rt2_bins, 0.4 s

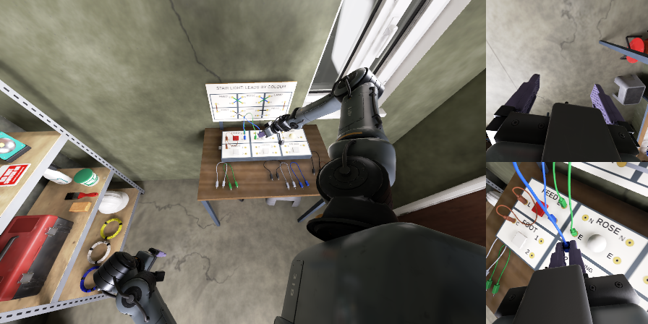R 327 -738 925, 60 -14 -79, -38 -92 -12, 12. L 492 63 951, 0 0 -100, 0 -100 0, 94. Base. Head -69 57. Camera 185 -65 1668, 20 -50 -84, -93 -36 0

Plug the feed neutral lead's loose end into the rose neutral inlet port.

0 146 83 115 94 108 161 255 128 128 128 128 128 128 0 128 128 128 128 128
